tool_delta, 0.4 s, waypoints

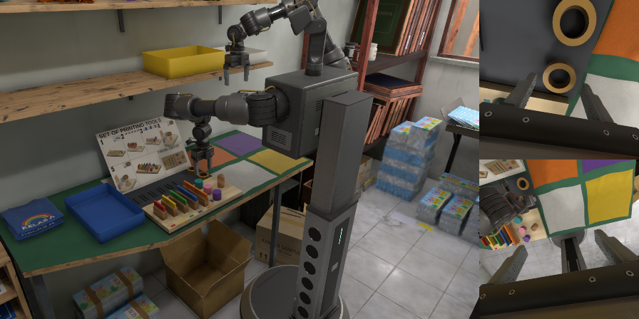R -5 405 1591, 0 100 0, 72 0 69, 110. L -166 841 1524, 0 100 -1, 70 1 71, 72. Base. Camera 895, 1 46 89, 100 -2 0

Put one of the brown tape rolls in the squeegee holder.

R500500500 L500501526500501500500 B500500500
